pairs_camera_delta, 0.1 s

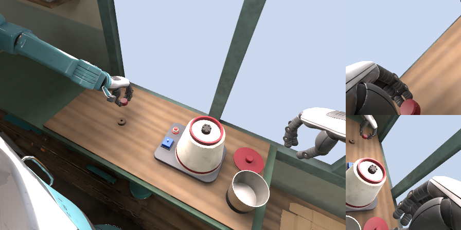R 267 70 437, -6 65 76, -30 -74 60, 14, tips 15 32 125, 24 61 125, 6 61 125. L -193 -57 793, -5 62 78, -52 65 -56, 25, tips 15 -28 124, 24 -67 126, 7 -68 125. Base. Camera 657, 7 -64 -76

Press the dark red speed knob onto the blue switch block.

R: position x=+0 y=+0 z=+0 grip=+1 thumb thumb_x=+0 thumb_y=+0 thumb_z=+0 index index_x=+0 index_y=+0 index_z=+0 middle middle_x=+0 middle_y=-1 middle_z=-1 | L: position x=+41 y=+28 z=-28 rotation rx=-0.1 ry=+1.0 rz=+1.1 grip=-15 thumb thumb_x=+1 thumb_y=-4 thumb_z=-1 index index_x=+0 index_y=+2 index_z=+0 middle middle_x=+0 middle_y=+2 middle_z=-1 | base forward=+0 left=+0 turn_left=+0.0
